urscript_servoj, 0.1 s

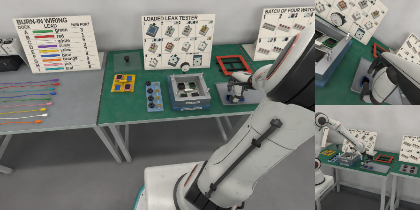R joints 43 10 124 50 26 -86, 503 -295 31, 1 0 -100, 98 -21 1, 21, tips 24 37 155, 24 96 157, 9 62 105, -14 57 94, -30 55 85. Torso joints 416. Base. Head -6 54. Camera 14 148 673, 59 -6 -81, -10 -99 0
servoj([0.7553, 0.1701, 2.1707, 0.8712, 0.4497, -1.5049])
rq_move(217)
set_thumb([0.024, 0.037, 0.155])
set_index([0.024, 0.096, 0.157])
set_middle([0.009, 0.062, 0.105])
set_ring([-0.014, 0.057, 0.094])
set_little([-0.030, 0.055, 0.085])
set_torso([0.416])
set_base([0.000, 0.000, 0.0000])
set_head([-0.1045, 0.9410])

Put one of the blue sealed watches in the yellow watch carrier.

servoj([0.7649, 0.1912, 2.1819, 0.9643, 0.4373, -1.6018])
rq_move(207)
set_thumb([0.023, 0.033, 0.154])
set_index([0.023, 0.100, 0.156])
set_middle([0.009, 0.061, 0.105])
set_base([0.000, 0.000, -0.0001])
set_head([-0.1060, 0.9408])
